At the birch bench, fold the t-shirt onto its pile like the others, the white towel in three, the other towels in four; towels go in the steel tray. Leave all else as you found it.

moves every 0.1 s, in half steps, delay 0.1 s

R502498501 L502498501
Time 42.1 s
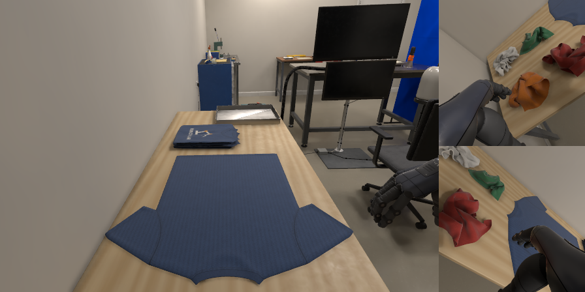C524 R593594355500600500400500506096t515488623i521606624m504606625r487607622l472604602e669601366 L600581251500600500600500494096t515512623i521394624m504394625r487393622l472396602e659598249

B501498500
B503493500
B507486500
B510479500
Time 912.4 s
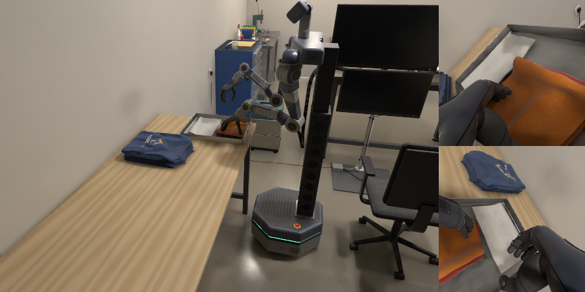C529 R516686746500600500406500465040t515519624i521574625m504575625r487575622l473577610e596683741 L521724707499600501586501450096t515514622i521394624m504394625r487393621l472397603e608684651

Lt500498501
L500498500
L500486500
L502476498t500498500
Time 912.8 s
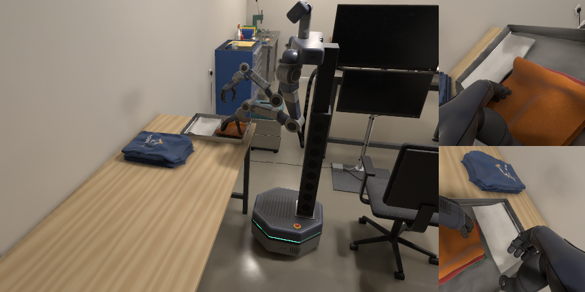C529 R516686746500600500406500465040t515519624i521574625m504575625r487575622l473577610e596683741 L520723707499600501586501450096t515513623i521394624m504394625r487393621l472397603e608685651

L502470498498500500500t500499500
L502466498
L503462492500502500500t500501500
L504458488500506500500
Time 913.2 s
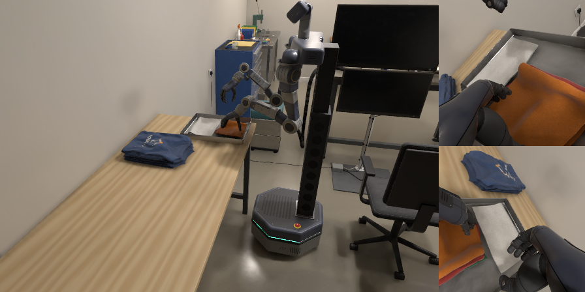C529 R516686746500600500406500465040t515519624i521574625m504575625r487575622l473577610e596683741 L521716706499600500586501449096t515512623i521394624m504394625r487393621l472397603e604685649

L507452483500512500500
L508446477500516500500
L508444475498516500500
L509444473498516500500
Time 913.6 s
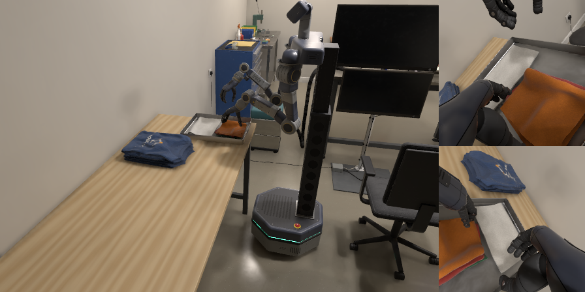C529 R516686746500600500406500465040t515519624i521574625m504575625r487575622l473577610e596683741 L522705702499600500580500441096t515512623i521394624m504394625r487393621l472397603e600686646

L509444469500518498500
L508446465500520498500
L511448461500520500500
L511448459500520500500
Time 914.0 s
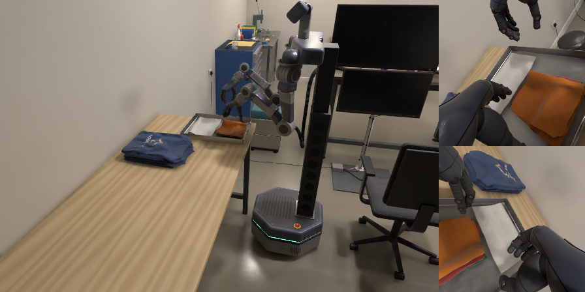C529 R516686746500600500406500465040t515519624i521574625m504575625r487575622l473577610e596683741 L524693694499600500571500429096t515512623i521394624m504394625r487393621l472397603e593686641

L511448459500520500500
L511454461498518498500e447492455
L508472477498512498500e463492465
Le486496486
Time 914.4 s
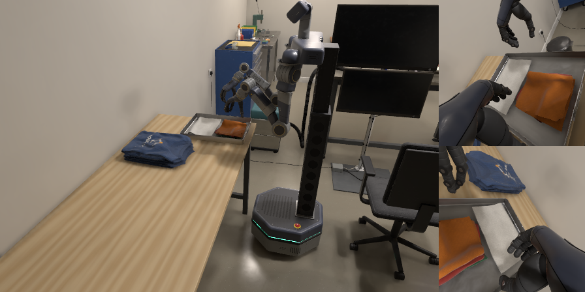C529 R516686746500600500406500465040t515519624i521574625m504575625r487575622l473577610e596683741 L525683687500600499561500421096t515512623i521394624m504394625r487393621l472397603e585685634

hold
hold
hold
R504498501t500499500i500501500m500501500r500501500l500501500
